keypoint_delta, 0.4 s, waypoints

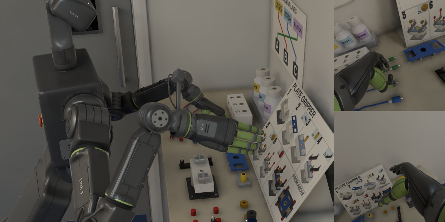R 128 623 1085, 50 54 68, 83 -5 -56, 96, tips 15 -12 123, 21 106 124, 4 106 125, -13 107 122, -28 104 102. L 116 938 1612, 2 94 -34, -99 -3 -15, 12, tips 18 -28 106, 18 -66 108, 6 -44 75, -10 -40 66, -21 -39 60. Base. Camera 967, -3 46 89, 100 6 0

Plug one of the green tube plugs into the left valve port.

R500500500501501499501500499 L513526481495499499504500501t500499500i500501500m500500500r500500500l500500500 B500500500
